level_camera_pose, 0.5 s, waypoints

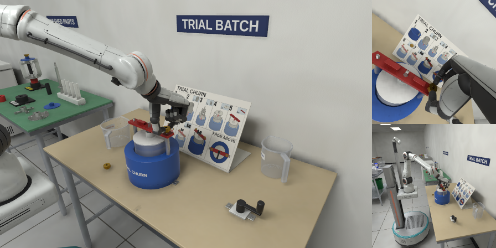R -77 416 797, 1 100 3, 63 -3 77, 11, tips 24 42 153, 25 85 156, 9 64 89, -14 60 80, -31 59 72. Base. Camera 641, -1 44 90, 100 3 0
R481604449501600503563497577011t500500500i500500500m500500500r500500500l500500500 B500500500

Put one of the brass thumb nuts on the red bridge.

R480605447500600500563501578017t499495500i499505500r500499500l501500501
